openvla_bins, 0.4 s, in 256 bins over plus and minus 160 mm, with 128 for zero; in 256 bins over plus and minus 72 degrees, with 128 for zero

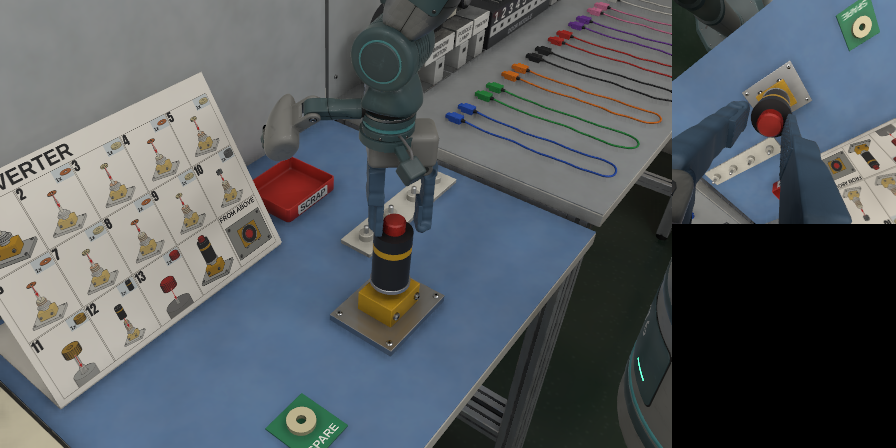R 61 -2 912, -1 77 64, -100 2 -4, 44. Base. Camera 748, 1 -77 -64

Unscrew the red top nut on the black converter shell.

134 121 136 126 197 186 123 128 128 128
